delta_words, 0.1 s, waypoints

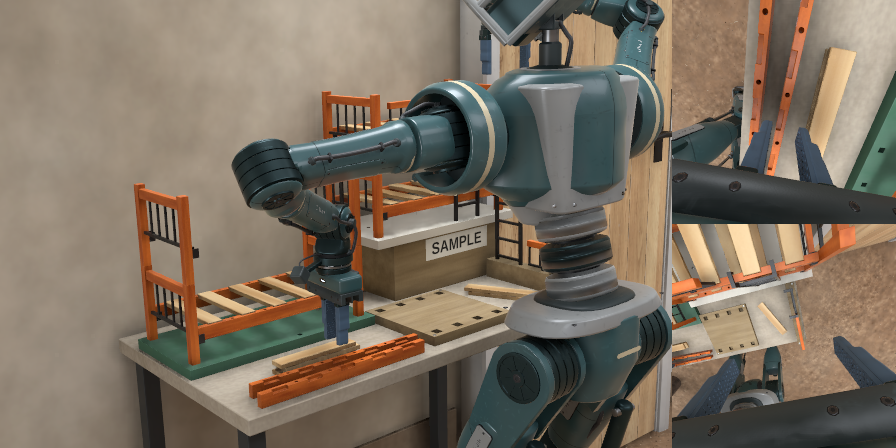R 371 124 1973, 0 100 -1, 80 0 60, 110. L -20 557 1493, 0 100 0, -56 0 83, 28. Base. Camera 1406, -1 23 97, 100 4 0

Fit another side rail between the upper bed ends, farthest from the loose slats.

R right 0 tipaway 0 L right 3 down 7 near 1 ccw 1 B500499500
